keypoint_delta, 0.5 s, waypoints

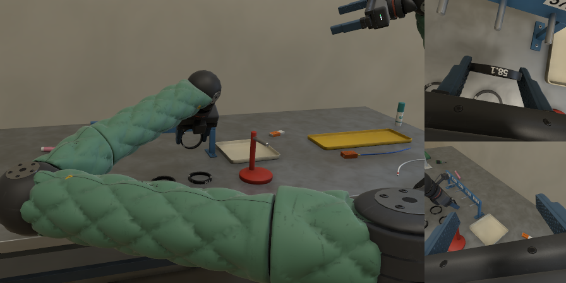R 335 57 1113, -83 30 48, 37 -37 86, 110. L -52 394 1110, -17 83 54, 95 0 30, 66. Camera 494, 1 34 94, 100 -2 0

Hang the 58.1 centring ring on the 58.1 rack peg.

R500500500500500500500499500 L478511532492498499510498509
